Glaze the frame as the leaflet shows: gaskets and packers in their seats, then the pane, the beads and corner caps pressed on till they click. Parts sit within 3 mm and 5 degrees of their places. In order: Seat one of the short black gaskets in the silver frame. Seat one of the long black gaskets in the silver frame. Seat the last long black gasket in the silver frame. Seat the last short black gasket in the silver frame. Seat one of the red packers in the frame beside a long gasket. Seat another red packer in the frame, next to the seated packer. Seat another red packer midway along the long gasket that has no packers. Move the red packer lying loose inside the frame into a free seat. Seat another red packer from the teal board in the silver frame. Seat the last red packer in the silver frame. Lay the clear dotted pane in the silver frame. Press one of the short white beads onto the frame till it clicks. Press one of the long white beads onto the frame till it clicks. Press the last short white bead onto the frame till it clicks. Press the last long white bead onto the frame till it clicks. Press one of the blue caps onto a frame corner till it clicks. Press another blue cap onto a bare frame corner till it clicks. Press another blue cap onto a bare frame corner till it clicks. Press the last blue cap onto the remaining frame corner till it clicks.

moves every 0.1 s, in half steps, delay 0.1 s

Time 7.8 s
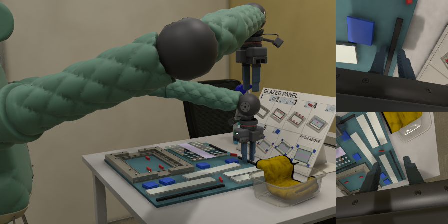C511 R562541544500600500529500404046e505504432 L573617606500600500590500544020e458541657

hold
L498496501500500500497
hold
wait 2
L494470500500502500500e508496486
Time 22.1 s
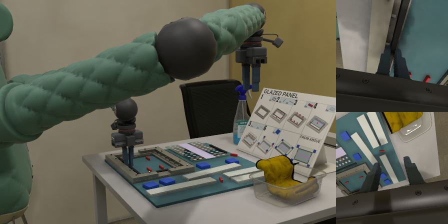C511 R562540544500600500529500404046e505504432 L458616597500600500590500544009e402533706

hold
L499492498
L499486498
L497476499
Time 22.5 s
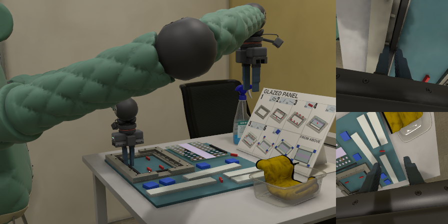C511 R562541544500600500529500404046e505504432 L459615597500600500590500544013e402533706

L500466500e499484498
L513452500e504476494
L531444497500500500487e515472488
L560460495e533484481
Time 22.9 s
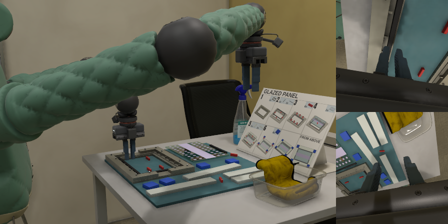C511 R562540544500600500529500404046e505504432 L461607597500600500590500544009e402528705

L590478494e553494471
L603492495e562502466
L605496495e563502463
L606496497e564506461
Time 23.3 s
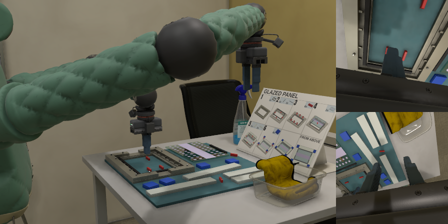C511 R562541544500600500529500404046e505504432 L479604597500600500590501544000e409526701

L605496495e562508462
L607496494e567512456
L605500495e566514454
L601504496e560512456
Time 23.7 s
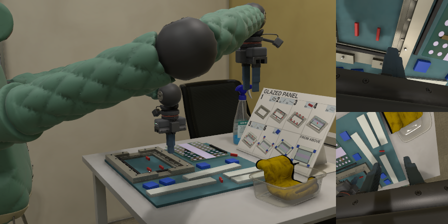C511 R562541544500600500529500404046e505504432 L504604596499600500590501544000e425527691

L589510498
L559524499
L530534499
L508526499
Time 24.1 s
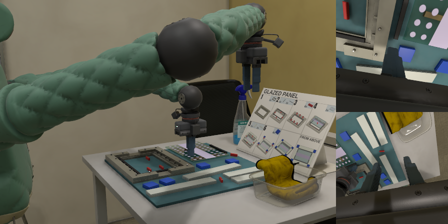C511 R562541544500600500529500404046e505504432 L518608595499600500590501544000e432528686

L501508502
hold
hold
hold
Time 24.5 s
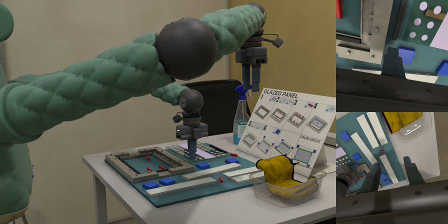C511 R562540544500600500529500404046e505504432 L519610595500600500590500544000e433531685

hold
hold
L496496501
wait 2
L498498501
hold
L498508501
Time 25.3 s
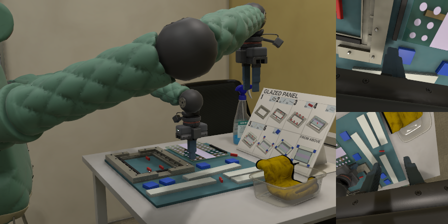C511 R562541544500600500529500404046e505504432 L518610595500600500590500544000e433531686

L498526501
L499536503
L499534503e514520491
L496520506e507510495
